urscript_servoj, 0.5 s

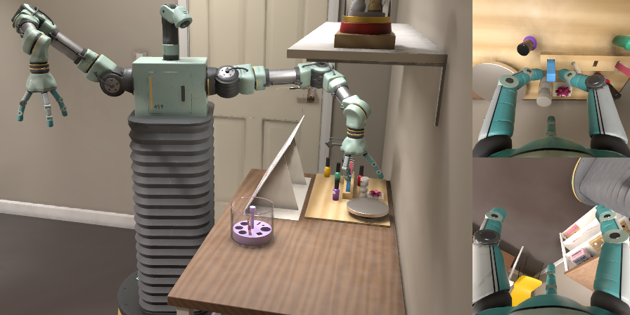R joints -8 129 12 118 -80 88 94, 354 -381 329, 0 0 -100, 0 100 0, 142, tips 0 -82 147, 71 41 147, -71 41 147. L joints 55 100 -77 87 -106 83 159, 258 673 94, -1 -1 -100, -95 -30 2, 83, tips 0 22 147, 20 -12 147, -89 -51 135. Torso joints 374. Base. Camera 1986 242 730, -95 1 -31, 0 100 1
servoj([-0.1476, 2.2524, 0.2072, 2.0559, -1.3982, 1.5315, 1.6419]) # right
rq_move(0) # right
set_thumb([0.000, -0.082, 0.147]) # right
set_index([0.071, 0.041, 0.147]) # right
set_middle([-0.071, 0.041, 0.147]) # right
servoj([0.9658, 1.7533, -1.3407, 1.5182, -1.8569, 1.4523, 2.7781]) # left
rq_move(107) # left
set_thumb([0.000, 0.022, 0.147]) # left
set_index([0.020, -0.012, 0.147]) # left
set_middle([-0.089, -0.051, 0.135]) # left
set_torso([0.374])
set_base([0.000, 0.000, 0.0000])

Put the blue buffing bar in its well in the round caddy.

rq_move(151) # left
set_thumb([0.000, 0.012, 0.146]) # left
set_index([0.009, -0.004, 0.145]) # left
set_middle([-0.088, -0.051, 0.135]) # left
